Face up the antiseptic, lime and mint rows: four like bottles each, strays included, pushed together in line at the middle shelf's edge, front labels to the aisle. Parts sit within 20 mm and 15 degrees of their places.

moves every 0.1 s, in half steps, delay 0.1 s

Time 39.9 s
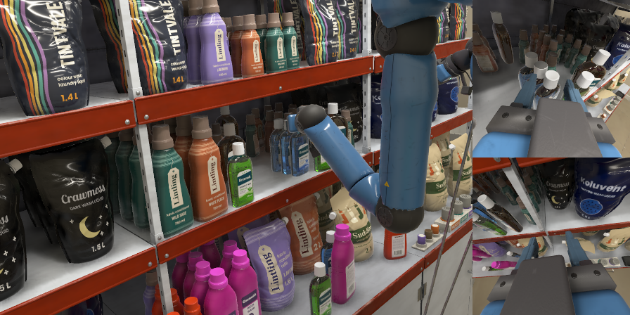C516 R643562606445560557572500570057e680593528 L543574575498528596600499502056e580599461

L467494469502480500500
L455494477502472500500
L447492476502466500500
L445490474502466502500
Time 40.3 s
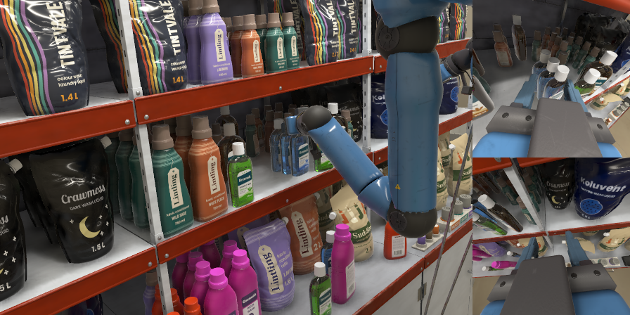C516 R644562606445560557572500570057e680593528 L536573567484527595599499517056e583599455

L445492472502466502500
L445492472502464500500
L445490472502464500500
L445490472504466502500
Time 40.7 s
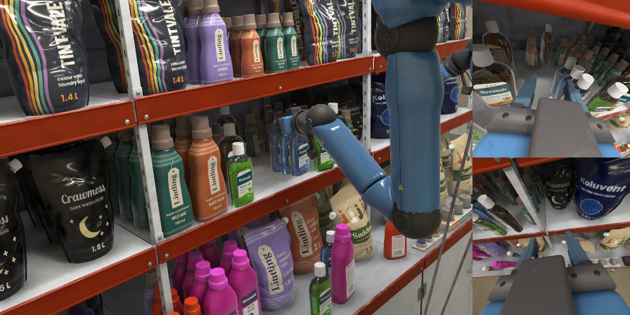C516 R644562606445560557572500570057e680593528 L524571562460525588591499542056e584599454

L445490472502466502500
L445492472502464502500
L445492472502464502500
L445492472502466502500
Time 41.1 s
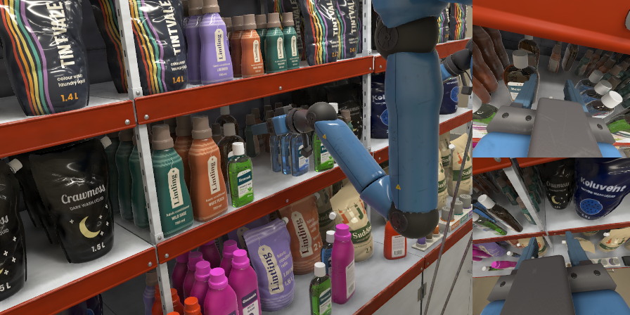C516 R644562606445560557572500570057e680593528 L511569555438523575577499564056e583599455

L449490472502468502500
L461492479500474502500
L474496485500482502500
L486498492500490500500
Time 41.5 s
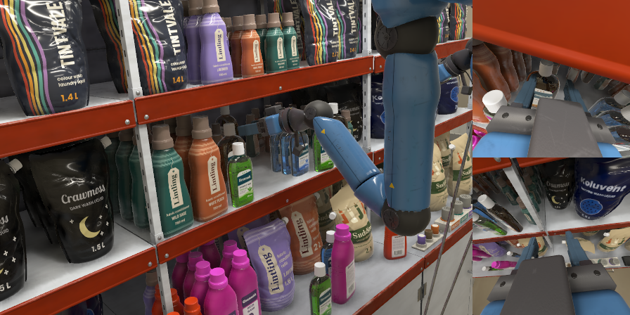C516 R643562606445560557572500570057e680593528 L500567550422521558560500580056e581599459

L494498496500496500500
L498498500500498500500
L500500500
hold
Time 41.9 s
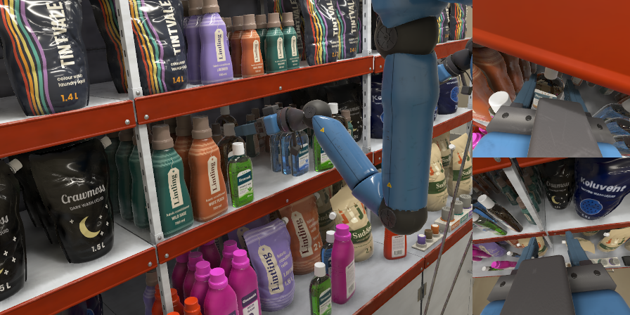C516 R644562606445560557572500570057e680593528 L498567549419521554556500583056e580599460

hold
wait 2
L486500510
L467502519
L455504527500500502500
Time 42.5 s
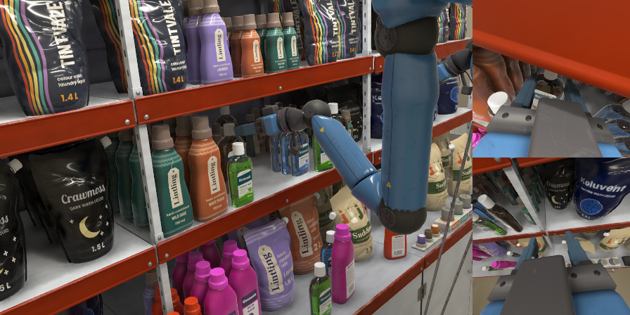C516 R644562606445560557572500570057e680593528 L497567550419521554556500583056e579599461

L451504533500500502466
L459502527
L474500515
L490498506
